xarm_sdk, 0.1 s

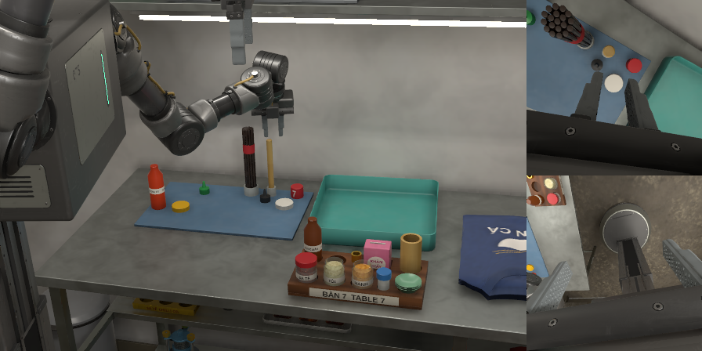R 385 33 657, 0 0 -100, 0 -100 0, 110. L 369 752 218, -3 29 -96, 100 9 0, 28. Base. Camera 531 -1203 1004, -9 90 -42, 100 8 -5
right.set_servo_cartesian([384.9, 33.0, 656.6, 180.0, 0.0, 0.0])
right.set_gripper_position(850)
left.set_servo_cartesian([368.7, 751.9, 217.8, 179.9, -17.1, 95.2])
left.set_gripper_position(219)
base.move(0.0, 0.0, 0.0)

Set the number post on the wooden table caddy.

right.set_servo_cartesian([385.1, 32.8, 656.5, 180.0, 0.0, 0.0])
left.set_servo_cartesian([353.9, 780.5, 208.5, 179.7, -16.0, 100.8])
left.set_gripper_position(196)
base.move(0.2, 0.0, 0.0)
